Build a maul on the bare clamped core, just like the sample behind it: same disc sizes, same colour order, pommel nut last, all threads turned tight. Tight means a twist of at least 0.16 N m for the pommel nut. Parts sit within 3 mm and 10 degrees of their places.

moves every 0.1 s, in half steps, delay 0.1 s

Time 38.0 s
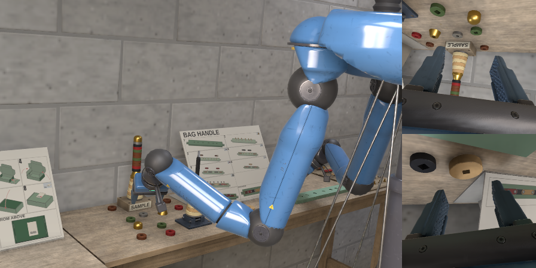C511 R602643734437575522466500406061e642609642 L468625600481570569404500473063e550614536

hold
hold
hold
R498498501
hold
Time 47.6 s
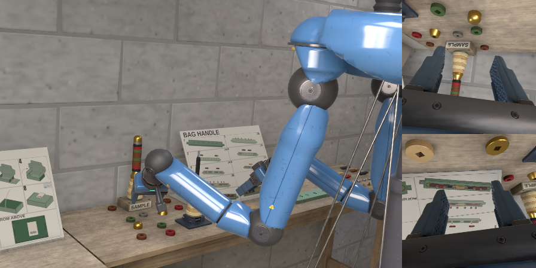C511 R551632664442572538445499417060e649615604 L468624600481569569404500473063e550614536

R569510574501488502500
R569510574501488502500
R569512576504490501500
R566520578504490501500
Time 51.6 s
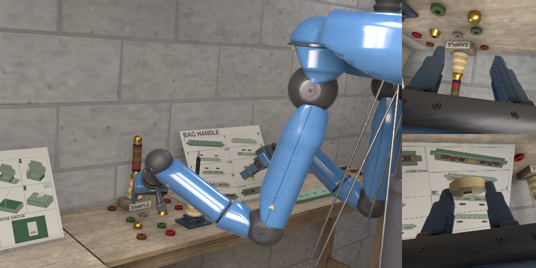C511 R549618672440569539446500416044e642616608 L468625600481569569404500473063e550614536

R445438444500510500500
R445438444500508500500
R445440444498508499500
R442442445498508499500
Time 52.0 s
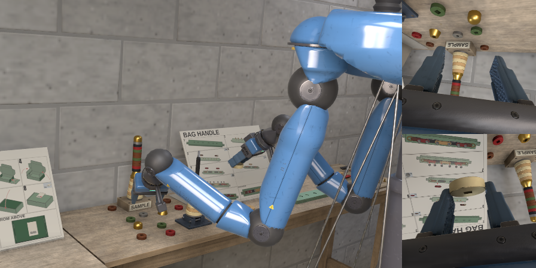C511 R537605659442569544440500420044e629614612 L468625600481569569404500473063e550614536

R438444446500510500500
R435446448500510500500
R431450449500510500500
R427458454500510500500
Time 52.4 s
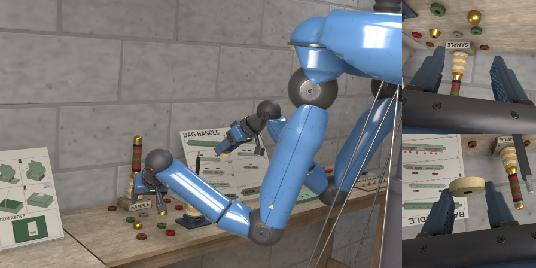C511 R524592647446569548434500425044e610609612 L468625600481570569404500473063e550614536

R431470463500510500500
R439480472499508502500
R454494486499506502500
R472506497500504500500
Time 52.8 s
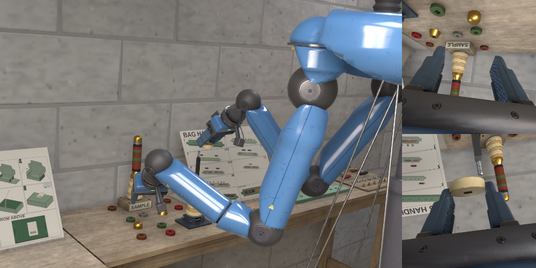C511 R509586639450569552428500430044e595601608 L468625600481569569404500473063e550614536

R487506501
hold
R500500500
hold
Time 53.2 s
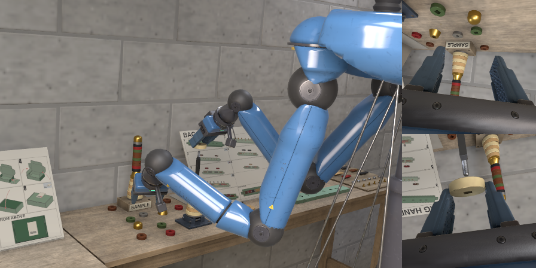C511 R505586638451569552427500432044e592600607 L468625600481569569404500473063e550614536

hold
hold
R500508500
R501516498
R501520498
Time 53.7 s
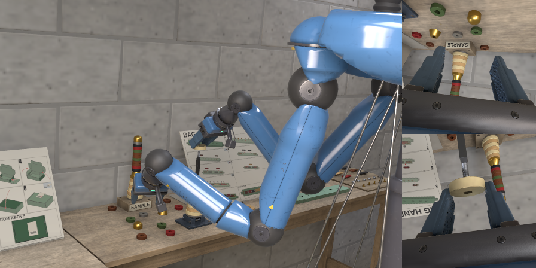C511 R505588638451570552427500432044e593600607 L468625600481569569404500473063e550614536

R500522500
R500528500
R500534500
R500544500
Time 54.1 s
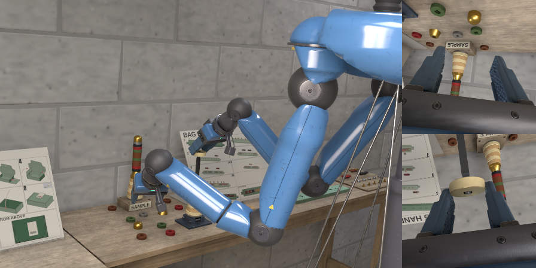C511 R505594638451569553427500432044e596602607 L468625600481569569404500473063e550614536

R500558500
R500570500
R500576500
R500578500
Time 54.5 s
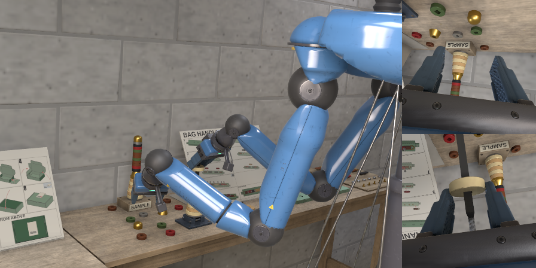C511 R505607638451570553427500432044e602606607 L468625600481569569404500473063e550614536

R500580500
R501582498
R501576498
R501554498
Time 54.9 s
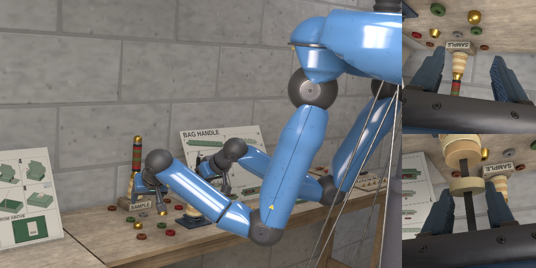C511 R505625638451569553427500432044e609609607 L468625600481569569404500473063e550614536

R501530498500500500513
R500510500
R500502500
hold
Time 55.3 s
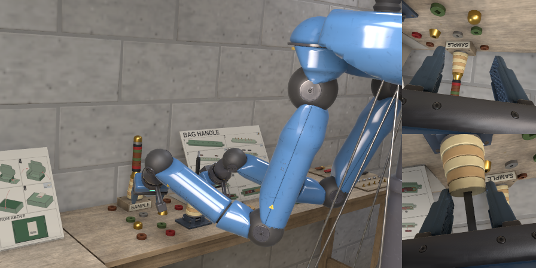C511 R505631638451569553427500432054e611610607 L468625600481569569404500473063e550614536

hold
hold
R520488489
R541482480500496500500
R567486495500490500500
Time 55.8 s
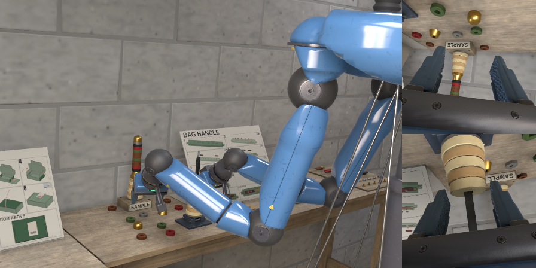C511 R506630637451569553427500432057e612610607 L468625600481569569404500473063e550614536

R587492517500486500497
R589500538500484500500
R583506555500484500500
R578510564500484500500
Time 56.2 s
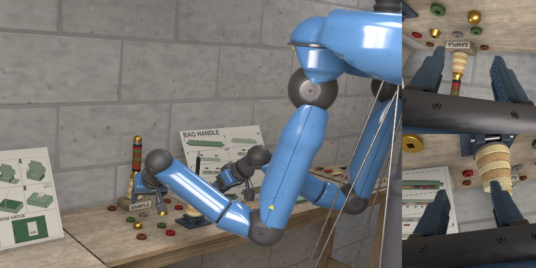C511 R523628640446569547434500425055e630615608 L468624600481569569404500473063e550614536

R574512565502484501500
R573512567502484501500
R571512568500486500500
R570516570500486500500
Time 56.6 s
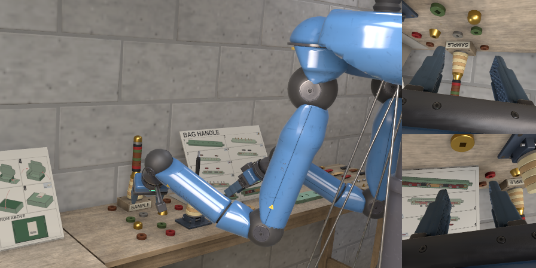C511 R539631654440569540444499417054e646616606 L468625600481569569404500473063e550614536

R568520572501484498500
R564526571502484499500
R555536566502486501500
R533540546500492500500
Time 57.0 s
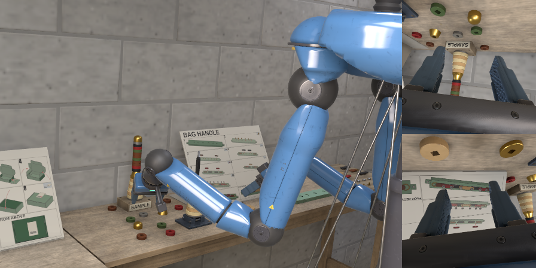C511 R554635670436569532455500411054e651615601 L468625600481569569404500473063e550614536

R510538525501496498500
R499524510
hold
hold
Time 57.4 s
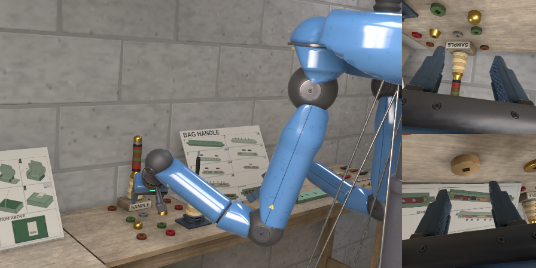C511 R558643677434569529459500409054e649615601 L468625600481569569404500473063e550614536

hold
hold
R493518502500500500503
R486536505
R486536505
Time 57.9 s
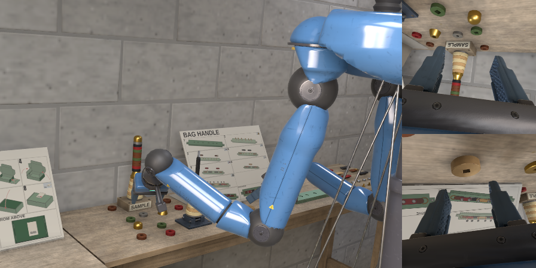C511 R558644677434570530459500409054e649615601 L468625600481569569404500473063e550614536

R491530504
R495520503
R498510501
R498504501
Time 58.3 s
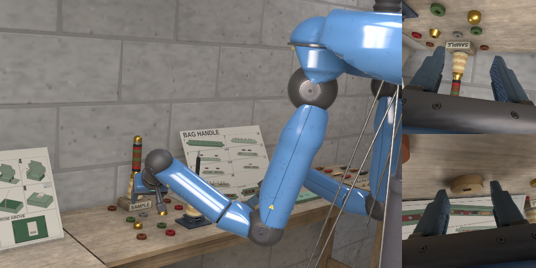C511 R555651678434569530459500409057e648615602 L468625600481569569404500473063e550614536

hold
hold
R500500500500500500479
hold
hold
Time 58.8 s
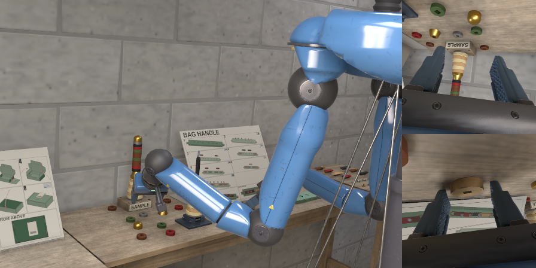C511 R555652678434569530459500409057e648615603 L468625600481569569404500473063e550614536

hold
hold
hold
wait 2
R497476495500502500500
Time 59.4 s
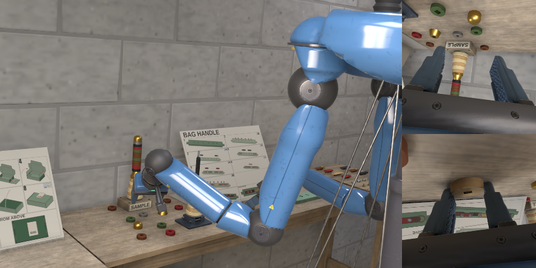C511 R555652678434569530459500409041e648615603 L468625600481569569404500473063e550614536

R489450487500504500500
R476430473500506500500
R465420462500508500500
R458416454500512500500
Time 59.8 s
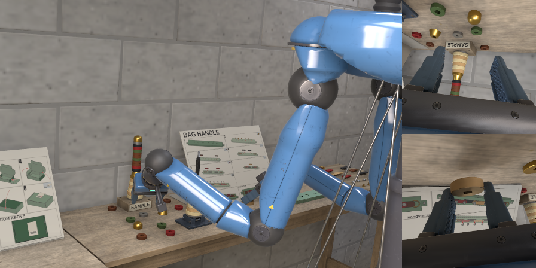C511 R552642675435569532456500410041e648615603 L468625600481569569404500473063e550614536

R455418451499512502500
R455422451499512502500
R453422452500512500500
R453422452500512500500
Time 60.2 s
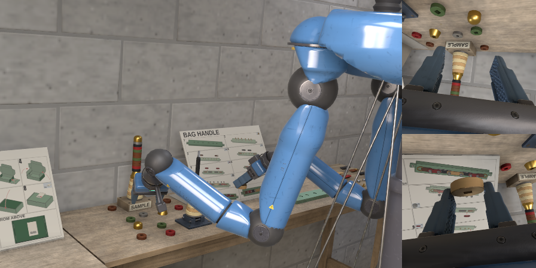C511 R543625665438569538448500415041e644616607 L468625600481569569404500473063e550614536

R453424450498512499500
R453424450498512499500
R451424450500512500500
R447424451500514500500
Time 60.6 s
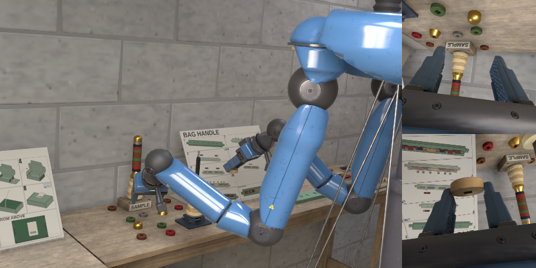C511 R533607654442569543440500420041e628614611 L468625600481569569404500473063e550614536

R442428452500514500500
R436434454500514500500
R430442459500514500500
R430458469500512500500
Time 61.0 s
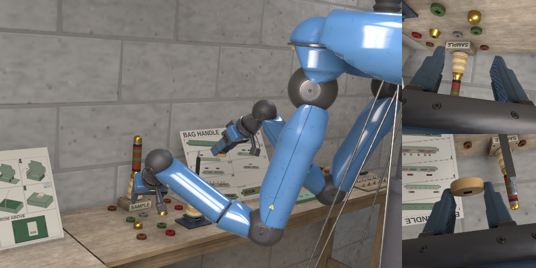C511 R520592643448569549431500427041e607608610 L468625600480569569404500473063e550614536

R437474481500510500500
R453492492499506502500
R469504498499502502500
R485506502
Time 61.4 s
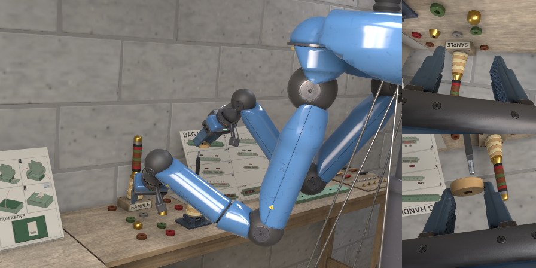C511 R506586638452569553426500433041e592600607 L468625600481569569404500473063e550614536

hold
R502500501
hold
hold
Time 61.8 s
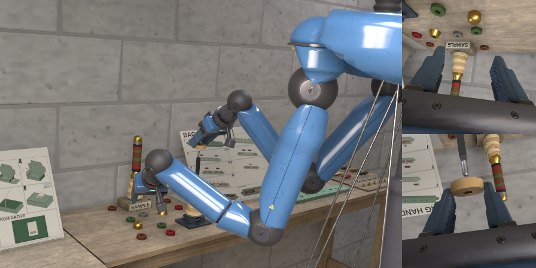C511 R505586638451569553426499433041e592600607 L468625600481569569404500473063e550614536

hold
R500508500
R498516499
R498520499
R501520498
